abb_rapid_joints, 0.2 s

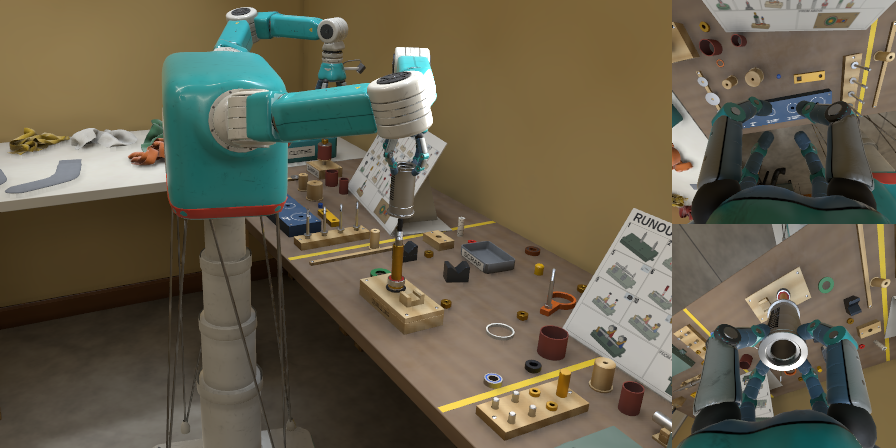R joints 88 70 -67 123 -74 92 -137, 364 -230 332, 0 1 -100, 86 51 0, 44, tips 0 -29 123, 28 0 123, 0 28 123, -30 0 123. L joints 70 97 -58 122 -74 90 0, 352 396 324, 0 0 -100, 73 -68 0, 40, tips 0 27 123, 27 0 123, 0 -26 123, -27 0 123. Torso joints 540. Base. Camera -115 -1561 771, 23 90 -38, 97 -23 3
T_ROB_R: MoveAbsJ [87.8,70.1,-66.6,123.5,-73.8,91.7,-137.4], vmax, fine, tool0;
T_ROB_R: g_MoveTo 43.7;
T_ROB_R: Set_thumb [0.0,-28.7,122.5];
T_ROB_R: Set_index [27.7,0.0,122.5];
T_ROB_R: Set_middle [0.0,28.4,122.9];
T_ROB_R: Set_ring [-29.6,0.0,122.6];
T_ROB_L: MoveAbsJ [70.1,97.2,-58.2,122.1,-73.9,90.1,-0.1], vmax, fine, tool0;
T_ROB_L: g_MoveTo 39.9;
T_ROB_L: Set_thumb [0.0,26.9,123.0];
T_ROB_L: Set_index [26.5,0.0,122.9];
T_ROB_L: Set_middle [0.0,-26.4,123.0];
T_ROB_L: Set_ring [-26.9,0.0,123.1];
Set_torso [540.3];
Set_base [0.0,0.0,0.0];

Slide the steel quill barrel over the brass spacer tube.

T_ROB_R: MoveAbsJ [87.1,69.9,-66.9,123.6,-74.6,91.3,-137.3], vmax, fine, tool0;
T_ROB_R: g_MoveTo 28.7;
T_ROB_R: Set_thumb [0.0,-1.9,108.8];
T_ROB_R: Set_index [-7.5,0.0,101.9];
T_ROB_R: Set_middle [-3.0,-8.6,100.9];
T_ROB_R: Set_ring [7.1,0.0,101.7];
T_ROB_L: MoveAbsJ [70.1,97.4,-58.2,122.2,-73.9,90.0,-0.1], vmax, fine, tool0;
T_ROB_L: g_MoveTo 40.0;
T_ROB_L: Set_thumb [0.0,26.8,122.9];
T_ROB_L: Set_index [26.4,0.0,122.9];
T_ROB_L: Set_ring [-27.8,0.0,123.4];
Set_base [-0.1,0.0,0.0];
